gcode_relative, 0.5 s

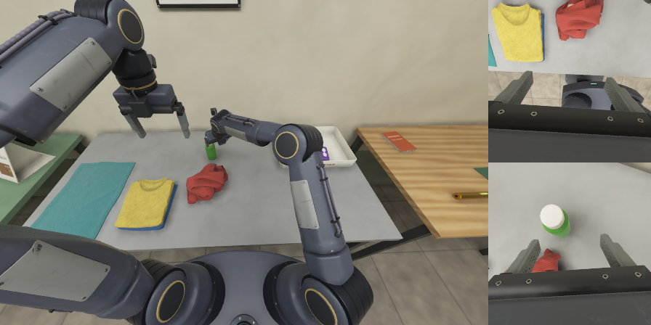R 648 136 156, 45 25 -86, 47 -88 0, 92. L 391 216 426, 0 0 -100, 0 -100 0, 110. Base. Head 0 50. Camera 50 1 709, 64 0 -77, 0 -100 0

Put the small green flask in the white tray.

T1 G91 G1 X0.9 Y28.1 Z-5.1 A0.2 B-0.8 C1.1 S96.1
T2 G91 G1 X0.0 Y0.3 Z-0.1
